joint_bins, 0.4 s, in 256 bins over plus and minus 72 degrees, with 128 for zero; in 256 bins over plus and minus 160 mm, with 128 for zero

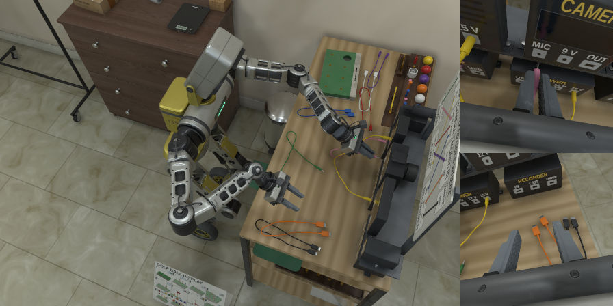R joints 110 66 -107 131 44 -67 -102, 500 -240 1005, 82 -2 -57, -2 -100 0, 45. L joints 87 14 -82 67 38 -63 -119, 703 54 989, 82 -1 -57, -2 -100 -1, 8. Torso joints 346. Base. Camera 582 -847 2292, -26 47 -84, 93 37 -7

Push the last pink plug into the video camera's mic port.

128 128 128 128 128 128 128 105 128 127 128 126 128 129 127 0 128 128 128 128
